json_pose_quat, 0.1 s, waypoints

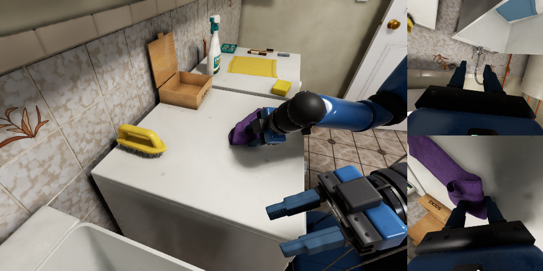R 527 -83 882, 41 -45 -79, -24 78 -57, 46. L 495 286 1023, 87 30 -39, -34 94 -3, 40. Base. Camera 575 443 1308, 16 -75 -65, -98 -21 0
{"right": {"position": [0.527, -0.083, 0.882], "rotation": [0.168, -0.178, 0.929, -0.277], "gripper": 0.046}, "left": {"position": [0.495, 0.286, 1.023], "rotation": [0.545, -0.153, 0.820, 0.080], "gripper": 0.040}, "base": [0.000, 0.000, 0.000]}

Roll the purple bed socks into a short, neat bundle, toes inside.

{"right": {"position": [0.528, -0.085, 0.879], "rotation": [0.168, -0.177, 0.929, -0.278], "gripper": 0.036}, "left": {"position": [0.496, 0.285, 1.023], "rotation": [0.545, -0.152, 0.821, 0.081]}, "base": [0.001, -0.001, 0.000]}
